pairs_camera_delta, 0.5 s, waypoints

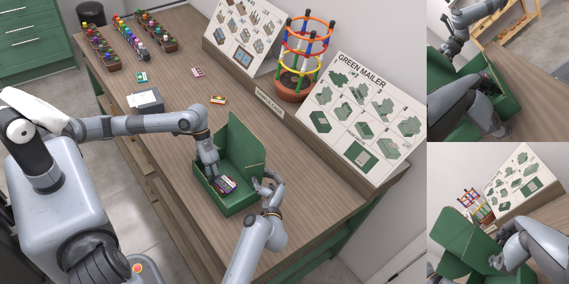R 156 114 1071, -50 -54 68, 86 -37 35, 26, tips 17 24 122, 25 65 124, 6 67 124, -13 41 60. L -31 104 1232, -4 63 78, -51 -68 52, 75, tips 17 -3 124, 28 -91 125, 6 -99 124, -13 -40 67. Base. Camera 1819, 2 -66 -75

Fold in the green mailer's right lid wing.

R: position x=+27 y=+24 z=-20 rotation rx=-2.8 ry=+0.6 rz=-2.5 grip=+19 thumb thumb_x=+0 thumb_y=-7 thumb_z=+1 index index_x=+1 index_y=+12 index_z=+0 middle middle_x=+0 middle_y=+10 middle_z=+1 ring ring_x=+0 ring_y=-1 ring_z=+6 | L: position x=-14 y=-36 z=-36 rotation rx=+0.7 ry=-3.1 rz=-1.7 grip=-4 thumb thumb_x=+0 thumb_y=+0 thumb_z=+0 index index_x=+0 index_y=+1 index_z=+0 middle middle_x=+0 middle_y=+8 middle_z=+1 ring ring_x=+0 ring_y=+0 ring_z=+0 | base forward=+0 left=+0 turn_left=-0.1
